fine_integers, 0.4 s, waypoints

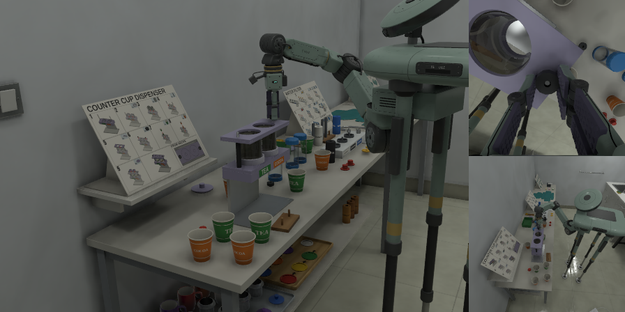R 570 172 326, 0 0 -100, 76 -65 0, 27. Base. Camera -552 1386 682, 71 -64 -29, -68 -73 -4
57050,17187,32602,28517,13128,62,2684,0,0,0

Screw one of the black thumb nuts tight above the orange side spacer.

57294,17351,32494,31335,59,160,1028,-18,7,0
